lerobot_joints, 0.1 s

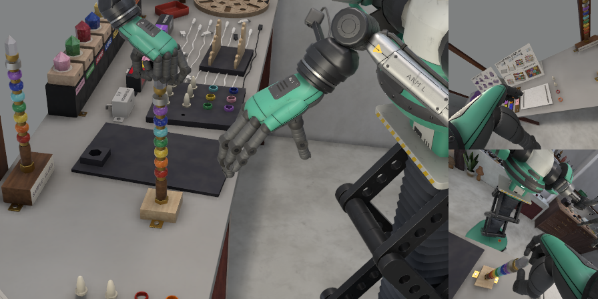R joints 100 17 -93 43 129 -112 -114, 525 -122 1101, 0 1 -100, -84 54 1, 17, tips 17 24 106, 17 69 107, 7 43 74, -10 40 66, -22 39 59. L joints 87 74 -57 127 76 -89 49, 432 251 1174, 0 0 -100, -100 0 0, 96, tips 15 12 123, 21 -106 124, 4 -106 125, -13 -107 122, -28 -104 102. Torso joints 312. Base. Camera 712 1075 1751, -21 -81 -55, -97 23 4
{"right_j1.pos": 100.3, "right_j2.pos": 17.4, "right_j3.pos": -92.6, "right_j4.pos": 42.5, "right_j5.pos": 128.8, "right_j6.pos": -112.3, "right_j7.pos": -113.8, "right_grip.pos": 17, "right_thumb_x.pos": 17.0, "right_thumb_y.pos": 24.4, "right_thumb_z.pos": 106.1, "right_index_x.pos": 17.4, "right_index_y.pos": 68.8, "right_index_z.pos": 107.4, "right_middle_x.pos": 6.6, "right_middle_y.pos": 43.1, "right_middle_z.pos": 74.2, "right_ring_x.pos": -9.9, "right_ring_y.pos": 39.9, "right_ring_z.pos": 66.0, "right_little_x.pos": -21.7, "right_little_y.pos": 38.9, "right_little_z.pos": 59.5, "left_j1.pos": 86.9, "left_j2.pos": 74.1, "left_j3.pos": -57.0, "left_j4.pos": 126.7, "left_j5.pos": 75.7, "left_j6.pos": -89.1, "left_j7.pos": 49.4, "left_grip.pos": 100, "left_thumb_x.pos": 15.1, "left_thumb_y.pos": 12.0, "left_thumb_z.pos": 123.1, "left_index_x.pos": 21.1, "left_index_y.pos": -105.7, "left_index_z.pos": 124.2, "left_middle_x.pos": 4.0, "left_middle_y.pos": -106.3, "left_middle_z.pos": 125.3, "left_ring_x.pos": -12.5, "left_ring_y.pos": -106.8, "left_ring_z.pos": 121.6, "left_little_x.pos": -28.1, "left_little_y.pos": -104.4, "left_little_z.pos": 102.2, "t1.pos": 312.3, "forward.pos": 0.0, "left.pos": 0.0, "turn_left.pos": 0.0}

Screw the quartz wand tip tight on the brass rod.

{"right_j1.pos": 100.5, "right_j2.pos": 17.5, "right_j3.pos": -92.7, "right_j4.pos": 43.1, "right_j5.pos": 128.4, "right_j6.pos": -111.9, "right_j7.pos": -113.6, "right_grip.pos": 17, "right_thumb_x.pos": 17.1, "right_thumb_y.pos": 24.3, "right_thumb_z.pos": 106.0, "right_index_x.pos": 17.4, "right_index_y.pos": 68.9, "right_index_z.pos": 107.4, "right_middle_x.pos": 6.6, "right_middle_y.pos": 43.1, "right_middle_z.pos": 74.3, "right_ring_x.pos": -9.9, "right_ring_y.pos": 39.9, "right_ring_z.pos": 65.9, "right_little_x.pos": -21.3, "right_little_y.pos": 39.4, "right_little_z.pos": 59.1, "left_j1.pos": 86.8, "left_j2.pos": 74.2, "left_j3.pos": -57.0, "left_j4.pos": 126.7, "left_j5.pos": 75.8, "left_j6.pos": -89.0, "left_j7.pos": 49.3, "left_grip.pos": 100, "left_thumb_x.pos": 15.1, "left_thumb_y.pos": 12.0, "left_thumb_z.pos": 123.1, "left_index_x.pos": 21.1, "left_index_y.pos": -105.7, "left_index_z.pos": 124.2, "left_middle_x.pos": 4.0, "left_middle_y.pos": -106.3, "left_middle_z.pos": 125.3, "left_ring_x.pos": -12.5, "left_ring_y.pos": -106.8, "left_ring_z.pos": 121.6, "left_little_x.pos": -28.1, "left_little_y.pos": -104.4, "left_little_z.pos": 102.2, "t1.pos": 312.2, "forward.pos": 0.0, "left.pos": -0.2, "turn_left.pos": 0.0}
